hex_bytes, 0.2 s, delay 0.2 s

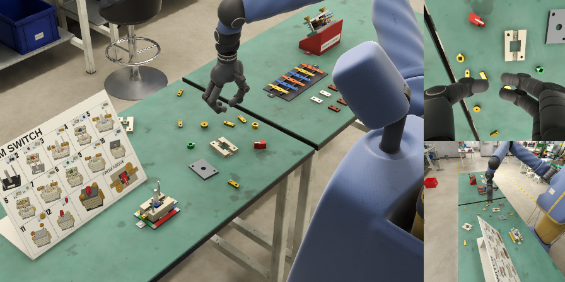R 45 1131 1621, 0 100 -1, -85 0 -52, 18, tips 0 -21 159, 15 19 160, -15 19 160. Base. Camera 1236, 0 62 79, 100 0 0

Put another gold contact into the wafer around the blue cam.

6D16BF9927F78079ACE25800800800800800800800800800800800800
